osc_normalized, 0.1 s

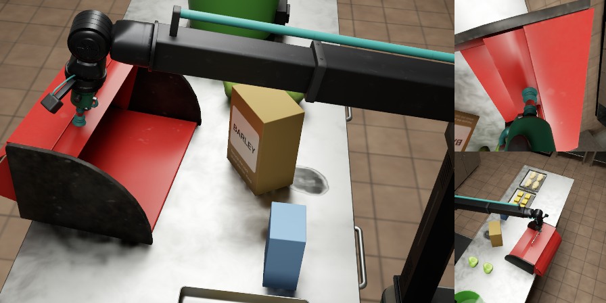R 160 -1026 177, -2 -21 -98, -12 -97 21, 40. Camera 1046 -711 911, -76 -3 -65, -10 99 6

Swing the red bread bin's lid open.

[0.000, 0.000, 0.000, 0.000, 0.000, 0.000, -1.00]
